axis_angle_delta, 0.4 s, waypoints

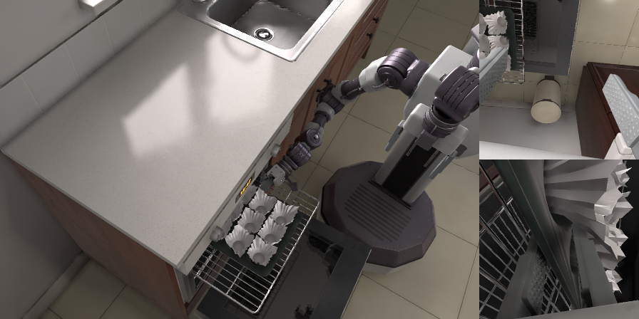R 540 -367 585, 92 -12 -37, 38 6 92, 27. L 445 -19 1090, 0 0 -100, 0 100 0, 104. Camera 1112 -23 1823, -44 -33 -83, -65 76 5

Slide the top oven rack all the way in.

right position: -4.4 2.2 1.3; gripper: 2.7
left position: 0.0 0.1 0.0; rotation: -0.65 -0.76 -0.01 0.1
